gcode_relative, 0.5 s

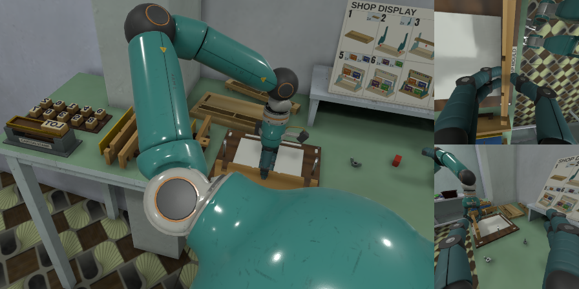R 456 -165 248, 35 93 -7, 94 -35 -1, 126, tips 0 -75 146, 12 74 147, -12 74 147. L 360 181 85, -13 -2 -99, -98 -14 13, 8, tips 0 12 145, 12 -13 146, -12 -13 146. Base. Camera -292 57 691, 72 29 -63, 40 -91 5

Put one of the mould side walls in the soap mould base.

T2 G91 G1 X2.8 Y2.5 Z-10.7 A1.1 B-0.9 C0.0 S0.0
